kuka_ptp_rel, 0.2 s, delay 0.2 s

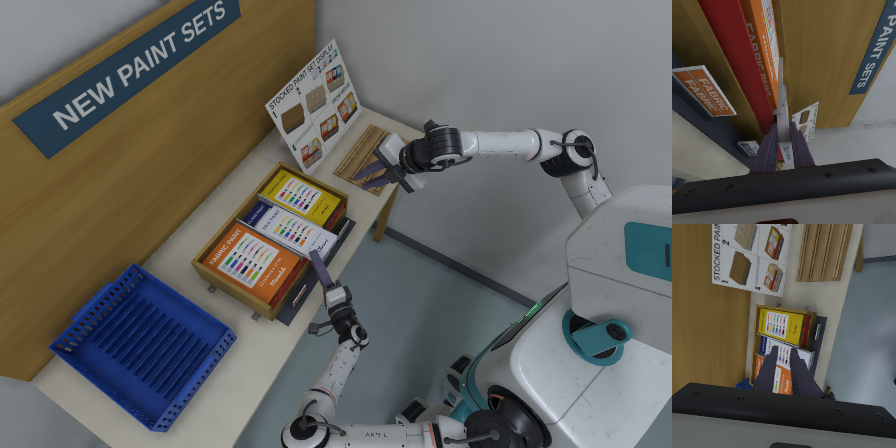R joints 114 10 -91 72 -92 74 -46, 615 39 327, 53 21 -82, -76 -30 -57, 22. L joints 70 53 -114 109 -46 -57 39, 603 197 100, 97 -23 -6, 7 3 100, 21. Torso joints 394. Base. Camera 228 473 1057, 38 -35 -85, -61 -79 5

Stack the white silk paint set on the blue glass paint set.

L: GRIP(50.5)
